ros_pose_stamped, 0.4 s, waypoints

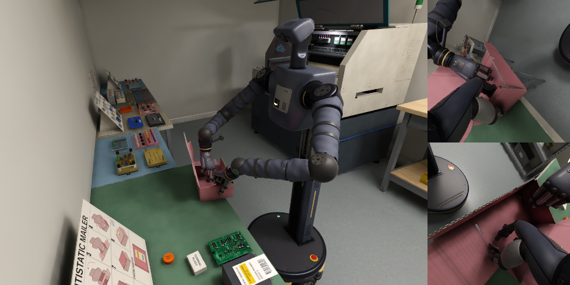R 500 -86 889, 22 -38 -90, -13 90 -41, 37, tips 22 31 123, 22 71 124, 1 94 120, -10 40 67, -21 39 61. L 495 107 904, 41 -3 -91, 14 99 3, 3, tips 15 -40 123, 23 -58 124, 5 -58 124, -10 -42 58, -21 -41 53. Base. Camera 791 947 1613, -28 -85 -45, -94 34 -5
right_pose: {position: {x: 0.5004, y: -0.0864, z: 0.8888}, orientation: {x: -0.088, y: 0.970, z: -0.204, w: 0.097}}
right_gripper: {position: 0.0370}
right_thumb: {thumb_x: 0.0224, thumb_y: 0.0306, thumb_z: 0.1235}
right_index: {index_x: 0.0220, index_y: 0.0713, index_z: 0.1238}
right_middle: {middle_x: 0.0006, middle_y: 0.0939, middle_z: 0.1199}
right_ring: {ring_x: -0.0098, ring_y: 0.0404, ring_z: 0.0666}
right_little: {little_x: -0.0213, little_y: 0.0386, little_z: 0.0607}
left_pose: {position: {x: 0.4946, y: 0.1069, z: 0.9041}, orientation: {x: 0.070, y: 0.975, z: 0.002, w: 0.210}}
left_gripper: {position: 0.0032}
left_thumb: {thumb_x: 0.0154, thumb_y: -0.0399, thumb_z: 0.1226}
left_index: {index_x: 0.0228, index_y: -0.0584, index_z: 0.1236}
left_middle: {middle_x: 0.0051, middle_y: -0.0578, middle_z: 0.1242}
left_ring: {ring_x: -0.0100, ring_y: -0.0421, ring_z: 0.0581}
left_little: {little_x: -0.0213, little_y: -0.0408, little_z: 0.0528}
base: {forward: 0.0000, left: 0.0000, turn_left: 0.000}

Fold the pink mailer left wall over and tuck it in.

right_pose: {position: {x: 0.4950, y: -0.0972, z: 0.9393}, orientation: {x: -0.001, y: 0.979, z: -0.192, w: 0.072}}
right_gripper: {position: 0.0960}
right_thumb: {thumb_x: 0.0160, thumb_y: -0.0114, thumb_z: 0.1231}
right_index: {index_x: 0.0237, index_y: 0.1035, index_z: 0.1254}
right_middle: {middle_x: 0.0081, middle_y: 0.1116, middle_z: 0.1255}
right_ring: {ring_x: -0.0098, ring_y: 0.0406, ring_z: 0.0663}
right_little: {little_x: -0.0213, little_y: 0.0386, little_z: 0.0597}
left_pose: {position: {x: 0.4950, y: 0.1057, z: 0.8952}, orientation: {x: 0.071, y: 0.976, z: 0.003, w: 0.206}}
left_gripper: {position: 0.0000}
left_thumb: {thumb_x: 0.0200, thumb_y: -0.0731, thumb_z: 0.1044}
left_index: {index_x: 0.0207, index_y: -0.0454, index_z: 0.1176}
left_middle: {middle_x: 0.0050, middle_y: -0.0413, middle_z: 0.1158}
left_ring: {ring_x: -0.0101, ring_y: -0.0422, ring_z: 0.0575}
left_little: {little_x: -0.0211, little_y: -0.0413, little_z: 0.0522}
base: {forward: 0.0001, left: 0.0000, turn_left: 0.000}
